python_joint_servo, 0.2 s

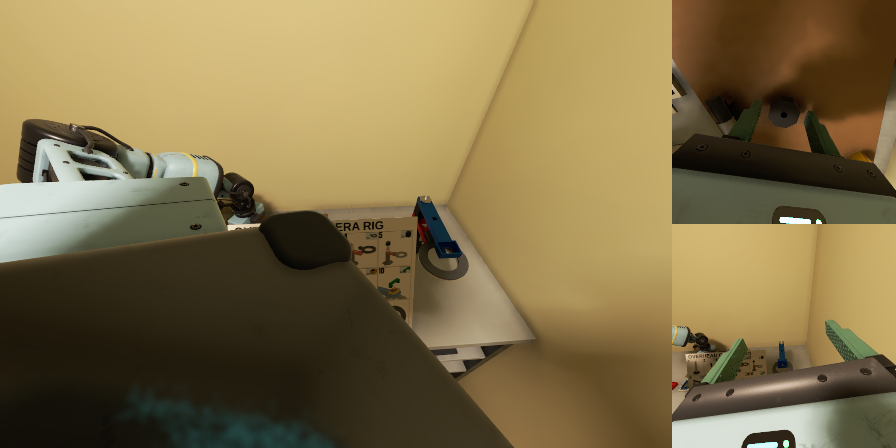R joints 87 33 -22 137 -111 69 22, 379 -63 1371, 52 85 -7, 84 -50 20, 110. L joints 92 113 -113 98 -89 52 108, 162 664 834, 0 0 -100, 83 56 0, 60. Torso joints 474. Base. Head 57 43. Camera 111 70 1400, 39 61 -69, 84 -54 0
right.servo_j([1.522, 0.584, -0.389, 2.398, -1.932, 1.208, 0.388])
right.gripper.move(0.110)
left.servo_j([1.603, 1.965, -1.975, 1.719, -1.554, 0.910, 1.888])
left.gripper.move(0.060)
torso.move(0.474)
base.move(0.000, 0.000, 0.000)
head.move(1.002, 0.756)

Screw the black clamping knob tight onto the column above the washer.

right.servo_j([1.523, 0.583, -0.389, 2.398, -1.931, 1.208, 0.388])
left.servo_j([1.636, 1.955, -2.017, 1.707, -1.566, 0.898, 1.891])
head.move(1.000, 0.755)
